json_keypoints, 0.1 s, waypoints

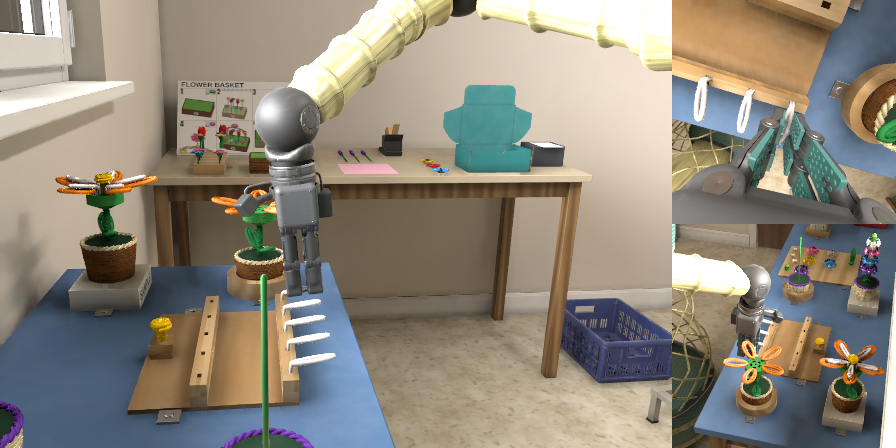R 649 -227 60, -10 -1 -100, 24 -97 -1, 11. Camera 516 585 377, 10 -96 -27, -99 -11 2
{"arm": {"points": [660.7, -225.4, 179.6, 645.2, -211.7, 60.4, 652.6, -241.6, 60.0]}}

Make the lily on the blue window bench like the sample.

{"arm": {"points": [660.1, -224.4, 209.6, 646.4, -217.0, 90.2, 651.4, -236.3, 90.1]}}
